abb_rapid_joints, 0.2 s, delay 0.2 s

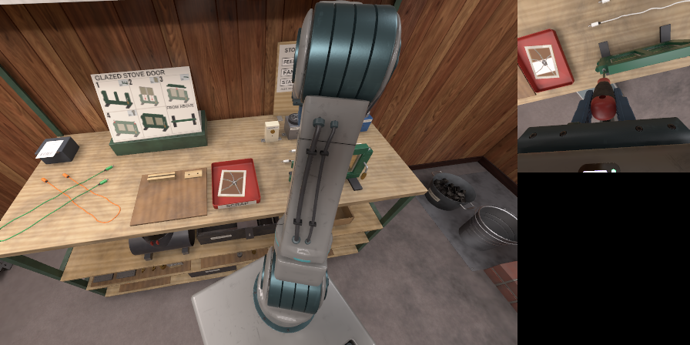R joints 37 16 -2 98 0 67 169, 429 -297 351, -1 0 -100, -46 -89 1, 31. Torso joints 591. Base. Head -28 50. Camera -9 114 778, 57 -30 -77, -47 -88 0
MoveAbsJ [37.2,15.5,-1.7,97.6,-0.1,67.3,168.6], vmax, fine, tool0;
g_MoveTo 31.2;
Set_torso [590.5];
Set_base [0.0,0.0,0.0];
Set_head [-28.0,50.0];

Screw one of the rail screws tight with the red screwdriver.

MoveAbsJ [40.3,14.8,2.0,97.0,-0.8,68.4,135.8], vmax, fine, tool0;
g_MoveTo 21.5;
Set_base [0.1,-0.1,0.0];
